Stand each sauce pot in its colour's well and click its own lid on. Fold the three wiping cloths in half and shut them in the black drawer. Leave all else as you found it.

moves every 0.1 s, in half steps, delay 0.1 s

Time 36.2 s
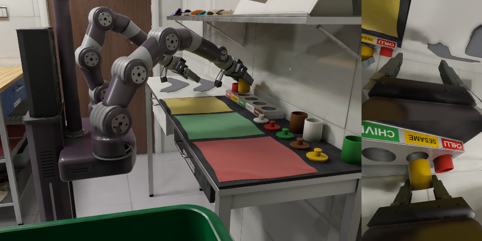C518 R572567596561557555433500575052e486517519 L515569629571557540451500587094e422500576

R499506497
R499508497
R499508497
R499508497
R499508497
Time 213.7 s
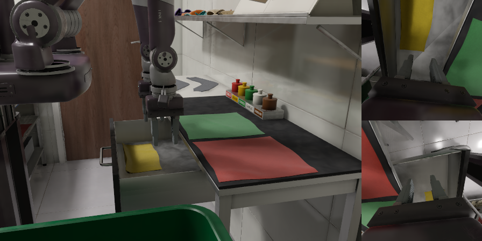C518 R491581455500600500403500477044e478455452 L480581507500600500597500523043e458457513

R565492561 L567494562
R568496560501500498503 L568496560503500499504
R568496558 L566498559
R566496558 L568498558
R567500556 L570500555
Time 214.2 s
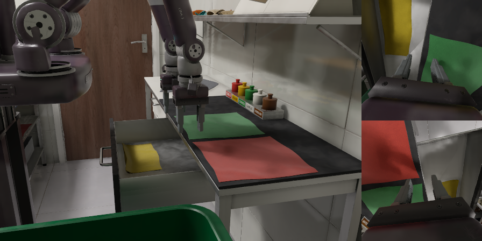C518 R509579471500600499403500477050e480458460 L497579524499600499597501523050e464460526

R570504550 L572504551
R571510542 L571510542
R569516532500500500503 L571514533
R558516523 L561514525
R545514517 L548510519
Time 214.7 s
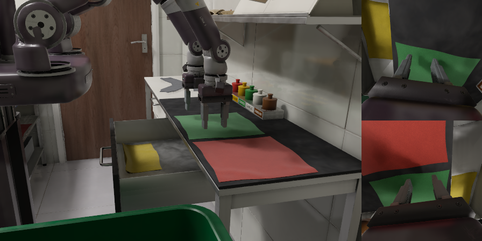C518 R528581484499600499403499477053e486470466 L517581536499600500597501523050e471471534

R532508512 L532506512
R519504506 L519504506
R508502501 L508502501
hold
hold
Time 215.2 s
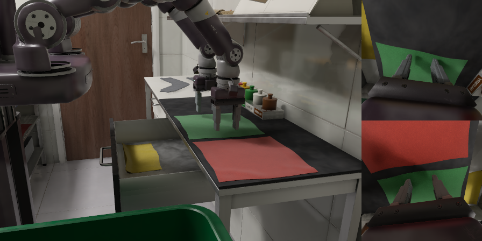C518 R536584487499600499403499477053e490478467 L525583539500600500597500523050e474478535

hold
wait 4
R501504498501500498500 L499506502
R503510499 L502512501
R502512501 L502516501
R502510501 L502516501
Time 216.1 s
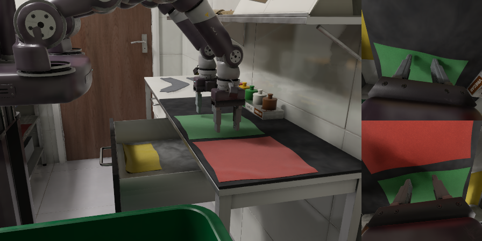C518 R536585487500600500403500477053e490479467 L525585540500600500597500523050e474480535

R498506499 L500508500
hold
hold
hold
hold
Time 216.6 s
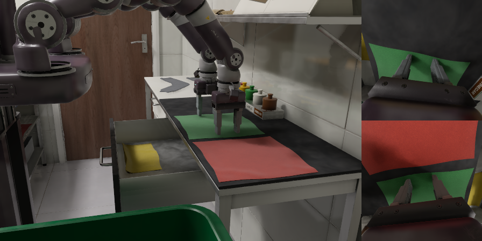C518 R537587487500600500403500477053e490480468 L526587540500600500597500523050e475482536

R498500499 L498502499
R498504499 L498504499
R498504499 L498504499
R498504499 L497504501
R499504502 L497506501
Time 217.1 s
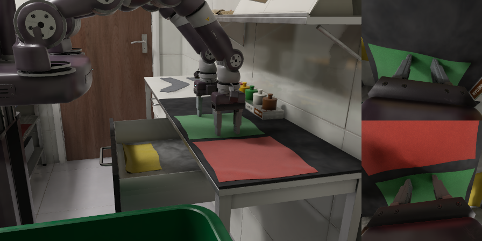C518 R537588487500600500403500477053e491481468 L526588540500600500597500523050e475482535

R499506502
R500506500 L497504501
R498506499500500500494 L498504499500500500496
R498506499
hold
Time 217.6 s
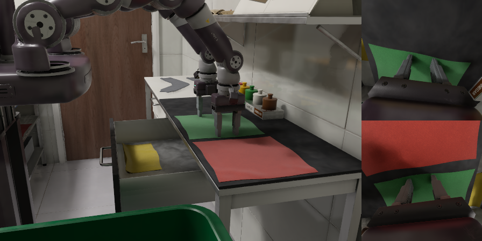C518 R536589487500600500403500477047e491482468 L526588539501600500597499523047e475483535

R502504501
R502504501501502498494 L497506501500500500494
hold
R500502500501500498493 L497504501500500500493
hold
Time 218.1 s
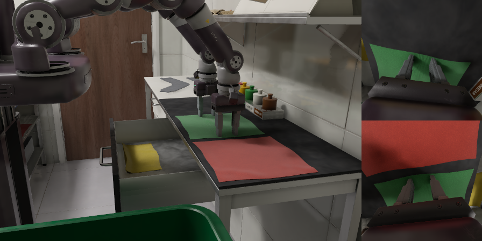C518 R536589487500600500403500478036e491482468 L526588539500600500597500523036e475483536

R502504501501500498494 L500504500500500500493
hold
R500502500501500498493 L498504499500500500494
hold
R500504500501500498494 L496506500499500502494
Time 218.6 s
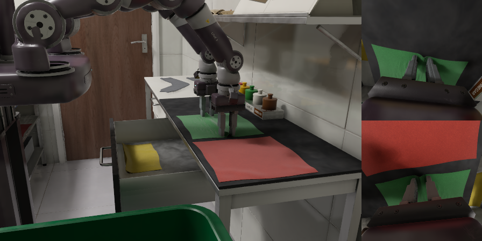C518 R536589487500600500403500477025e491482468 L526588540501600500597499523025e475483536

hold
R500504500501500498494 L496504500500500500494
hold
R501502498500500500493 L494506499499500502493
R501504498500500500493 L494506499501500503493
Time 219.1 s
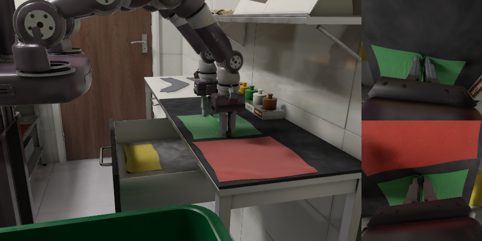C518 R537589487500600500403500477007e491482468 L526588540501600500597499523006e475483536

R498504499500500500495 L494504499501500503495
hold
hold
L496506500
hold
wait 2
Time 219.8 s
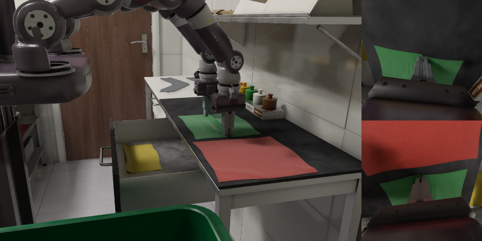C518 R537589487500600500403500477003e491482468 L526588540500600500597500523002e475483536

L496504500
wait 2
R495500498 L492500499
R493494497 L489494500
R488484497 L486484498
R484472497 L484474497
R480464496 L480464496
R478460495 L476460494
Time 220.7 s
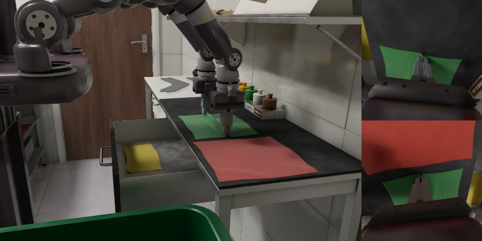C518 R535586487500600500403500477003e490478467 L524585539500600500597500523002e474479535

R475458493 L475458493
R472458494 L475458493
R470458493 L472458494
R470458493 L470458493
R468460493 L468460493
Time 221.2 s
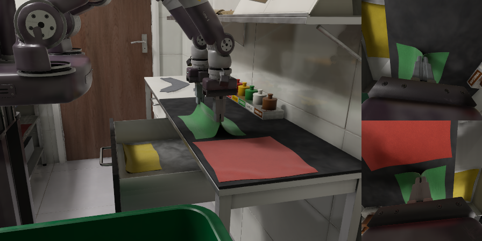C518 R529575485501600500403501478003e484466466 L518574538500600500597500523002e469467534

R468462493 L468460493
R468462493 L467462490
R467462490 L467464490
R465464489 L465464489
R464466488 L464464488
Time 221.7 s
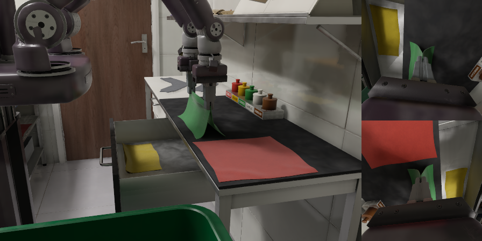C518 R521565483501600500403501478003e478455464 L510564536500600500597500523002e462456533

R463470486 L463470486
R464474482 L464476482
R465482476 L465482476
R465490471 L465490471
R463496469 L463496469
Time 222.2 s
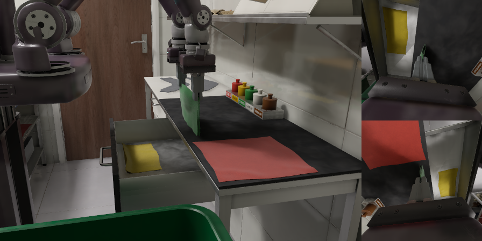C518 R511558479500600500403501478003e470446460 L500557531500600500597500523002e454447530

R462500466 L462500466499502502500
R465502465 L462502466
R465504465 L465502465500500500500
R467506466 L468506464
R470508465 L471510466
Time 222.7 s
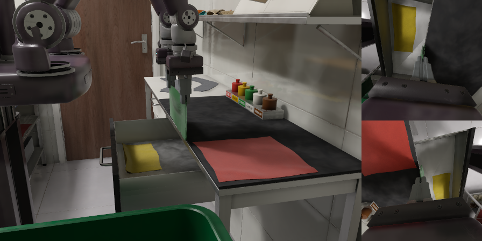C518 R502558470500600501403500477003e466442456 L491557522500600500597500522002e449444525

R476516465 L478516466
R485524465 L484524467
R491530466 L488530467
R493532466 L493532466
R493536471 L493534471
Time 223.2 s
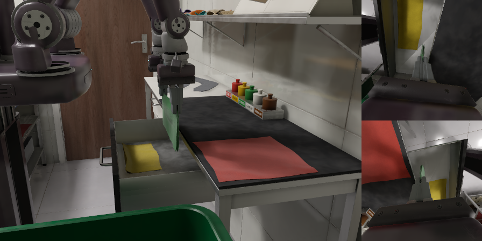C518 R497563461500600501403500478003e467443452 L486563513500600500597500523002e450446520

R495538476 L495538476
R497540486 L497540486
R502542495 L502542495
R504546500 L503546499
R504546502 L504546502
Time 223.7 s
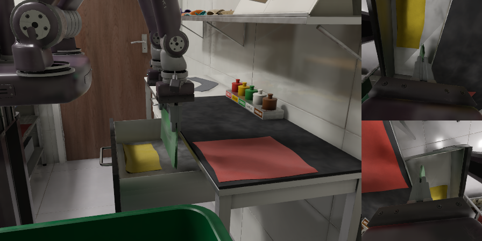C518 R497574455500600500403500478003e474451450 L486573507499600500597501523002e456454515

R504546502 L504546502
R504546502 L505546502
R504544502 L504544502
R505540502 L504540502
R504534502 L504534502
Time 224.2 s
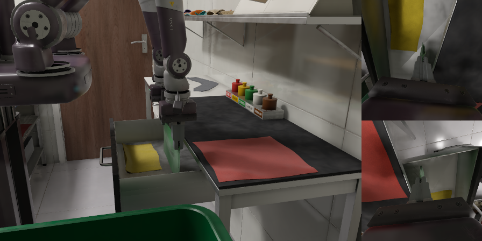C518 R498587455500600500403500478003e482462452 L488586508499600500597501523002e462464514

R501526503 L501526503
R499518502 L499518502
R500510500 L499510502
R500504500 L500504500
hold
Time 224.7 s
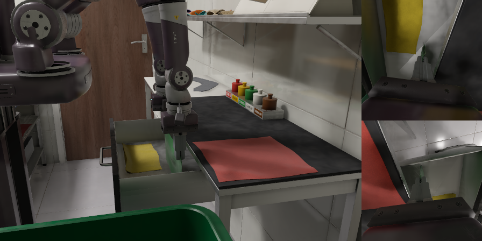C518 R499594456500600500403500478003e485468452 L488593508500600500597500523002e465470513

R497498501500498500500
L497498501
hold
hold
hold
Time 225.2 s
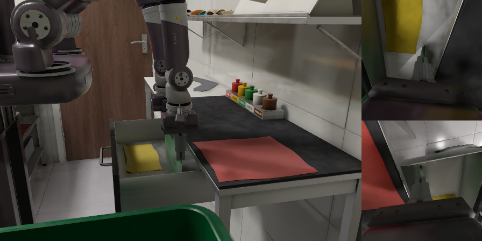C518 R499595456500600500403500477003e485468452 L488594508500600500597500523002e465471513

hold
hold
hold
hold
hold
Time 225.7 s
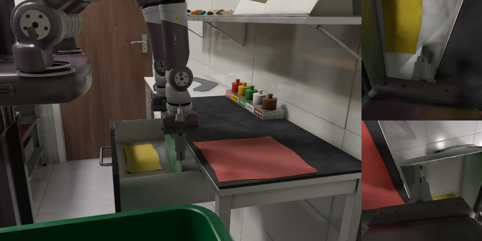C518 R499595456500600500403500477003e485468452 L488594508500600500597500523002e465471513

hold
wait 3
R496502500 L496502500
R491506500 L494506499
R487510499 L487512499
R483514499 L484516497498500499500
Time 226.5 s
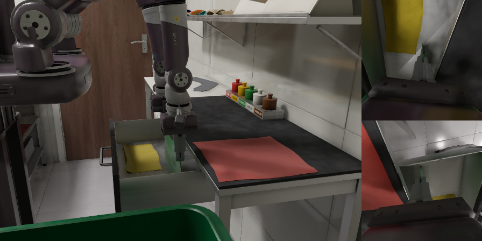C518 R499595456500600500403500477003e486469453 L488594508500600500597500523002e465471513

R479516497e515514505 L480518496e501508498
R477518497e516514503 L476518496
R478518495 L476518496
R476518496 L474518495
R476516496500502500500 L476516496
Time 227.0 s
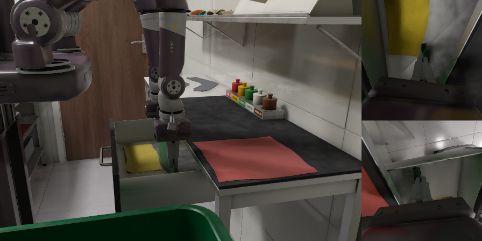C518 R494600455500600500403500477003e488473453 L483599507500600500597500523002e466475511

R474518495 L476516496
R476518496 L476516496
R476518496 L476518496
R476518496 L476518496
R477516497 L476518494
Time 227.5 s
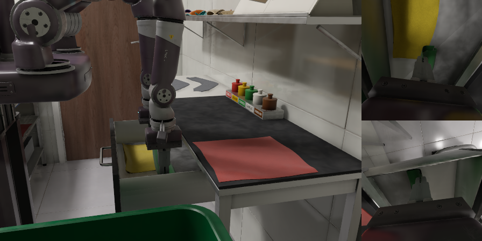C518 R487605453500600500403500478003e489478453 L477604505500600500597500523002e465478509

R476518496 L476518494
R476520494 L477518497
R478520495 L479518497
R477518497 L478518495
R477518497 L476518494
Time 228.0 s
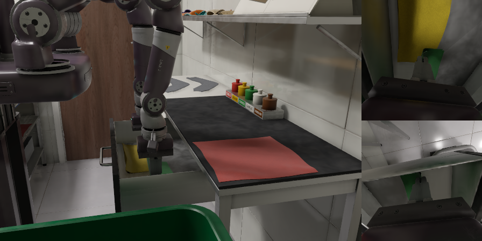C518 R482611452500600500403500478003e490484453 L471610504500600500597500523002e462483507

R477518497 L478518495
R476518496 L477518497
R476518496 L477516497
R476512496 L476512496
R474508495 L474508495
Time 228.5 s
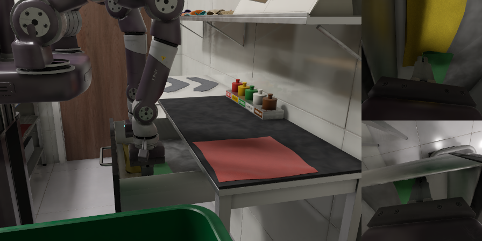C518 R476616451500600500403500478003e490490454 L465615503500600500597500523002e456489506

R474504495 L474504495
R474502495 L476502494
R480500496 L482502496
R488500497 L488500497
R494500499
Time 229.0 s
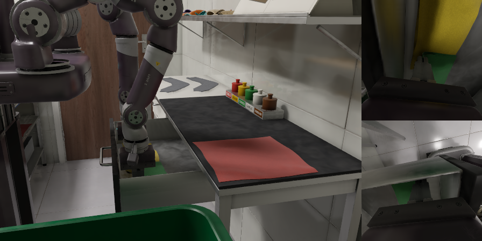C518 R470618449500600500403500478003e490493453 L459617501500600500597500523002e450490506

hold
hold
hold
R499498502500500500517 L497498501500500500517
hold
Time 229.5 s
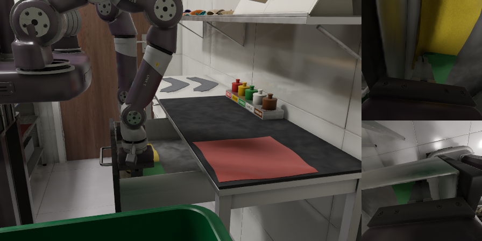C518 R469618449500600500403500478005e489494453 L459617501500600499597500523002e449491506

hold
hold
hold
hold
R498490499 L500490500
R498480499501500498500 L500480500
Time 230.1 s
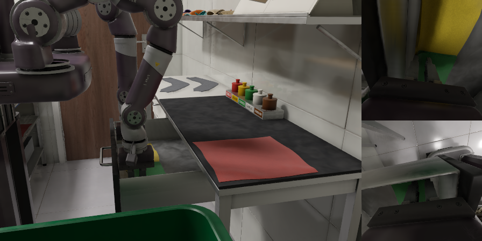C518 R469618449500600500403500478020e489494454 L459617501500600500597500523019e449490506

R500466500 L500468500
R500456500 L502456501
R504448502 L505448502
R509446504 L509446504
R514444504 L512444503
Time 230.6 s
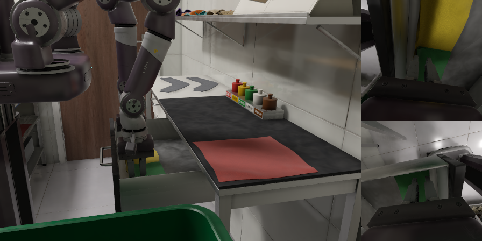C518 R470609449501600500403501478020e488484453 L460608501500600499597500523019e450481506

R512444503 L512446503
R510448502 L509450504
R509454504 L509454504
R507466503 L505466502
R505478502 L504478502
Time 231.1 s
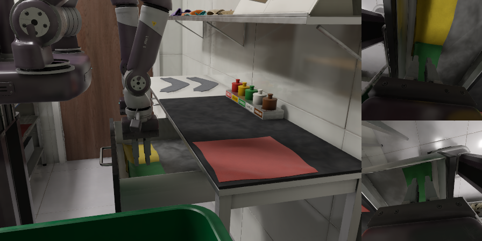C518 R473595450501600500403501478020e484468452 L463594502500600499597500523019e450468508

Le546482479
Le547488477
R497498501 Le547490477
L497498501501500498500
hold
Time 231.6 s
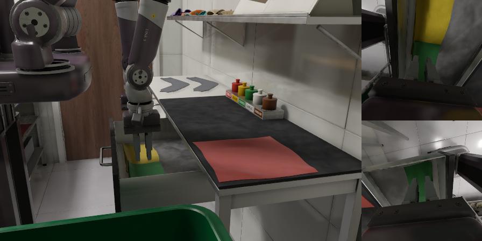C518 R474592450500600500403500478020e482465452 L464591502500600499597500523019e449466508

hold
hold
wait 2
B500496500
B500485500
B500469500
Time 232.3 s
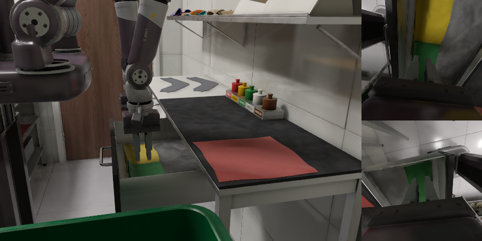C518 R474592450500600500403500478020e482465451 L464591502501600500597500523019e449466507

L500498491502500501500 B500455500
B500447500
B500445500
B500450501
L497500507 B500460501
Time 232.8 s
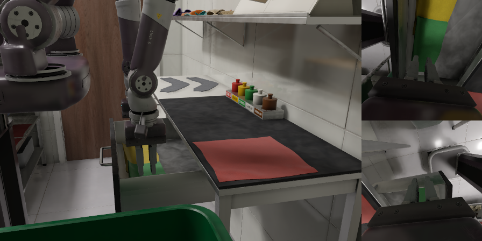C518 R480592426500600501403500478020e488465428 L469591478500600500597500523019e455466485

B500474500
B500489500
hold
hold
hold
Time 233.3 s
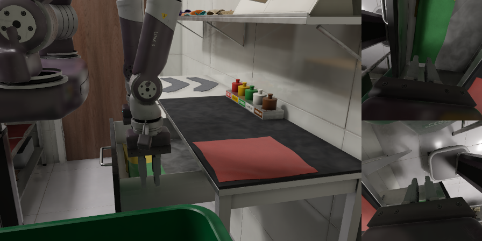C518 R482592415500600500403500477020e490465417 L472591467500600500597500523019e458466473

hold
hold
hold
hold
R499498502500500500503 L499498502500500500503
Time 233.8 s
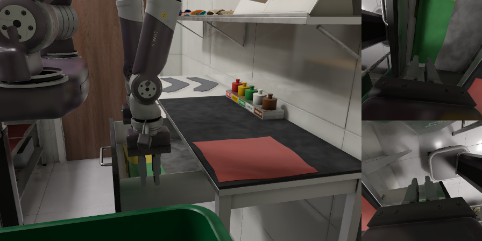C518 R482592415500600500403501477020e491465417 L472591467500600500597500523019e457466473

R506492501 L506494501
R513486499500500500506 L513488499500500500505
R524480500 L526480501
R538472499498500499508 L537472501500500500508
R548464499 L548466499
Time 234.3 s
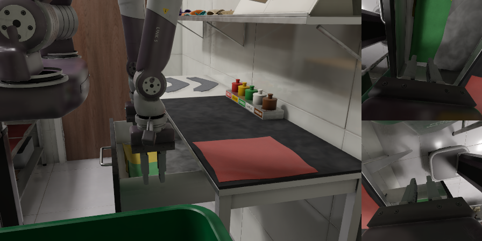C518 R486590415500600500403500477027e490462416 L475589467500600500597500523027e458464474

R557458499500500500506 L557462499500500500506
R566460499500500500500 L565464500
R570468500500500500504 L571472503500500500503
R575478504 L575484504
R578488506500500500503 L580492507501500498503
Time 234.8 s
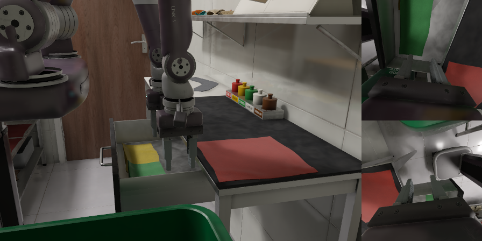C518 R502580415500600500403500477045e487454413 L491580467499600500597501523044e461461477

R581494505 L580496507
R583496506498500499503 L580496507499500497504
R580496507 L579498509
R579496509 L578498511
R578502511 L578502511
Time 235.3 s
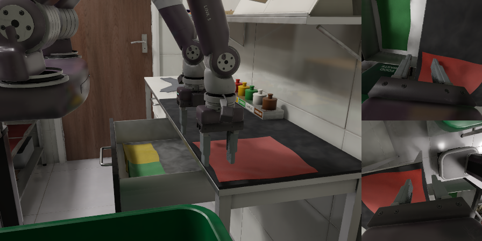C518 R524579417499600500403499477051e493459412 L513579469500600500597501522051e470468480

R576508512 L576508512
R573512513 L573512513
R567514512 L568512515
R556512512 L558510512501500498500
R543510510 L543508510
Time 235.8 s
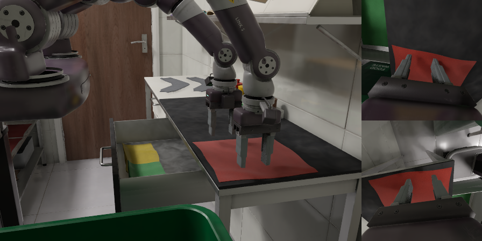C518 R545582420499600500403499477051e500470413 L534581472499600500597501522051e479482482

R530506507 L528506506
R518504504 L518504504
R507500503 L507500503
hold
L497498501
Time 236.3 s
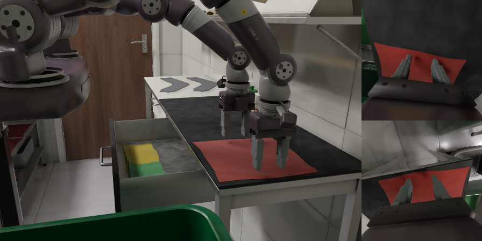C518 R553584421500600500403500477051e503477414 L542583474500600500597500523051e483490483

hold
hold
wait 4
R497504503 L497506501
R497510503 L496514498
R499512502 L496516498
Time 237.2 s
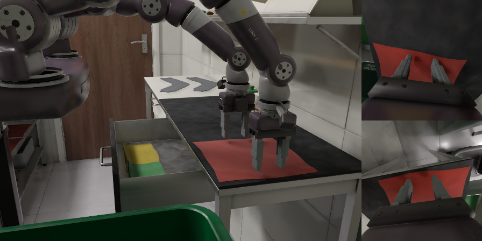C518 R552585422500600500403500477051e503477414 L542584474500600500597500523051e483491483

R499510502 L498514499
R497506501 L497508501
hold
hold
hold
hold
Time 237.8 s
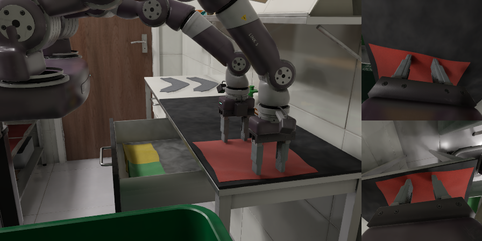C518 R553587422500600500403500477051e504479414 L542587473500600500597500523051e483493483

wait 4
R497498501 L497500503
R497502501 L497502503
R497504501 L497504501
R497504501 L497504501
R497504501 L496506500
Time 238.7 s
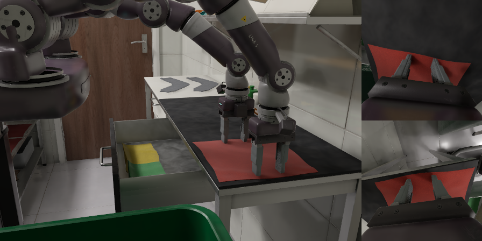C518 R553588422500600500403500477051e504480414 L542588474500600500597500523051e483494483

R497504501
R499504502
R499506502
R499506502500502500496 L497506501499500502495
hold
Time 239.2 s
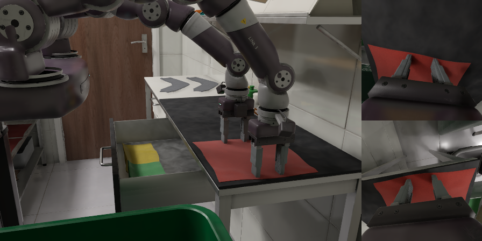C518 R552589422500600500403500477051e504481414 L542588474500600500597500523050e483494483

R500504500
hold
R500502500501500498493 L496506500500500500494
hold
hold
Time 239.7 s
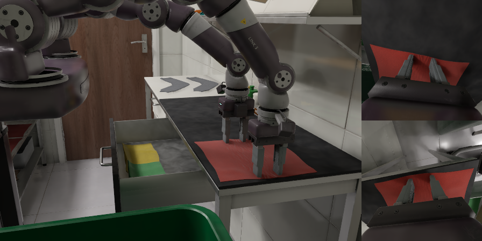C518 R552589422499600500403499478042e504481414 L542588474500600500597500523042e483495483

L496504500
R500504500499500497494 L496504500499500502493
hold
R501502503 L497506501
R501502503500500500500
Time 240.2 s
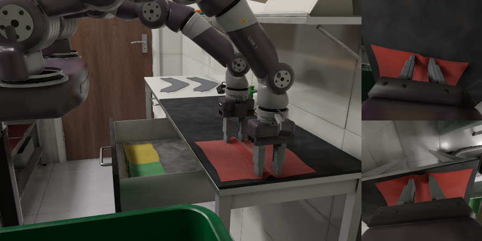C518 R552589422500600500402500478037e504481415 L542588474500600500597500523036e483495483

R502504501500500500493 L497506501500500500494
hold
R500502500 L496504500
hold
R500504500501500498494 L496506500500500500494
